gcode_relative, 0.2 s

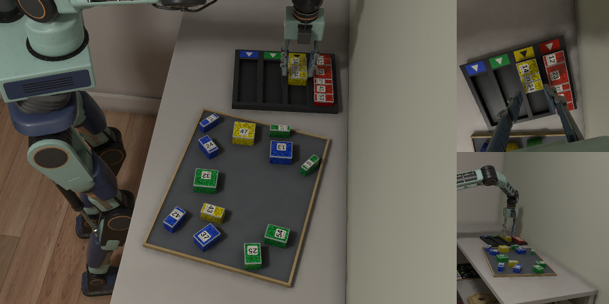R 625 -103 68, 0 0 -100, 95 -31 0, 54. Base. Camera 113 -1249 1288, 17 59 -79, 97 -25 2

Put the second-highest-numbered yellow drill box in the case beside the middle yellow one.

G91 G1 X-25.4 Y-27.5 Z17.6 A-0.1 B-0.1 C-1.4 S54.3
